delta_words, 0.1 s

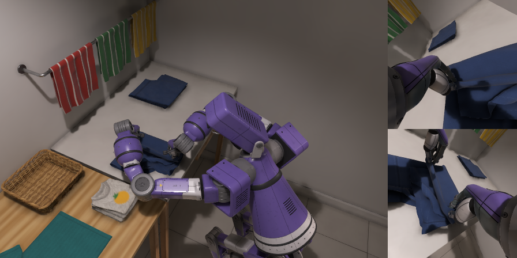R -38 1140 996, 0 100 -1, -32 1 95, 0, tips 17 47 121, 23 60 125, 3 56 123, -13 54 122. L -232 1138 1085, 1 100 1, -8 1 -100, 0, tips 15 -45 122, 21 -58 125, 4 -56 124, -13 -54 122. Base. Camera 2032, 4 69 72, 100 -5 0

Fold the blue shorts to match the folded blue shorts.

R left 3 down 15 near 8 ccw 1t503524486i497479491m501495497 L left 4 down 14 near 9 tipaway 0 open 1t504474485i499519492m500507496r500499500 B500500500
